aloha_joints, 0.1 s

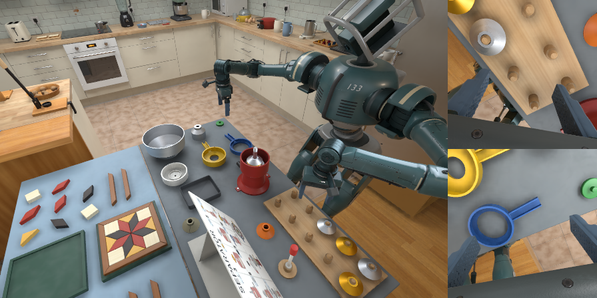R joints 47 71 -31 108 82 -110 40, 400 -402 212, 1 0 -100, -20 -98 0, 110. L joints 91 56 -96 123 -93 84 -69, 378 208 148, 1 -1 -100, 71 -71 1, 77. Torso joints 366. Base. Camera 863 500 779, -35 -69 -64, -88 48 -4
[1.584, 0.986, -1.674, 2.138, -1.615, 1.474, -1.201, 0.70, 0.819, 1.245, -0.543, 1.884, 1.440, -1.918, 0.695, 1.00, 0.366, 0.000, 0.000, 0.000]

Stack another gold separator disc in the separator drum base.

[1.565, 1.140, -1.720, 2.167, -1.659, 1.434, -1.322, 0.70, 0.824, 1.244, -0.543, 1.884, 1.440, -1.923, 0.696, 1.00, 0.364, 0.000, 0.000, 0.000]
